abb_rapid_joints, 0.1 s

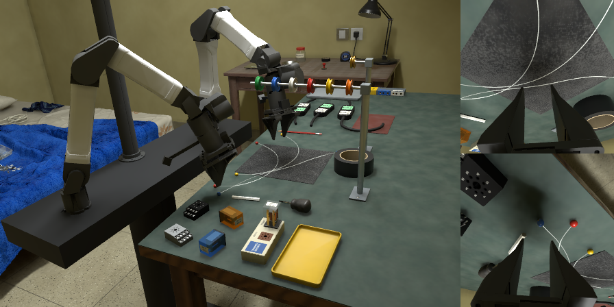R joints 51 17 114 26 96 10, 307 -15 53, 33 23 -92, -62 78 -3, 36. L joints 4 3 122 40 82 -29, 357 279 87, 26 -15 -96, 56 83 2, 36. Camera 919 -815 576, -52 75 -40, 84 54 -8
T_ROB_R: MoveAbsJ [50.8,17.4,114.0,25.8,96.4,10.4], vmax, fine, tool0;
T_ROB_R: g_MoveTo 35.9;
T_ROB_L: MoveAbsJ [3.9,2.9,121.7,39.9,82.5,-29.3], vmax, fine, tool0;
T_ROB_L: g_MoveTo 36.4;

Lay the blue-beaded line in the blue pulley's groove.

T_ROB_R: MoveAbsJ [51.0,18.4,114.0,25.0,96.6,10.5], vmax, fine, tool0;
T_ROB_L: MoveAbsJ [1.8,6.0,116.9,43.6,81.5,-34.2], vmax, fine, tool0;
